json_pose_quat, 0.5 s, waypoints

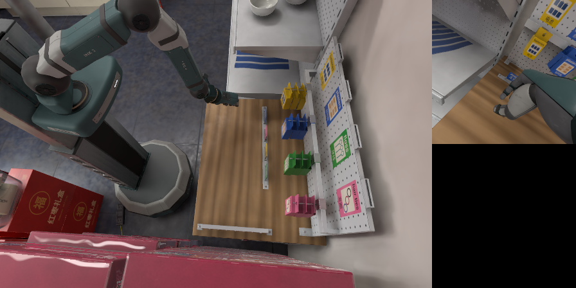R 533 272 91, -3 25 -97, 99 15 0, 8, tips 15 30 124, 15 63 126, 6 44 74. Base. Camera 665 -317 981, -16 38 -91, 97 22 -7
{"arm": {"position": [0.533, 0.272, 0.091], "rotation": [0.093, -0.646, -0.753, -0.083], "gripper": 0.008, "thumb": [0.015, 0.030, 0.124], "index": [0.015, 0.063, 0.126], "middle": [0.006, 0.044, 0.074]}, "base": [0.000, 0.000, 0.000]}

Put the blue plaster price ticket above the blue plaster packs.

{"arm": {"position": [0.536, 0.273, 0.090], "rotation": [0.094, -0.645, -0.754, -0.082], "middle": [0.007, 0.044, 0.075]}, "base": [0.113, 0.000, 0.000]}
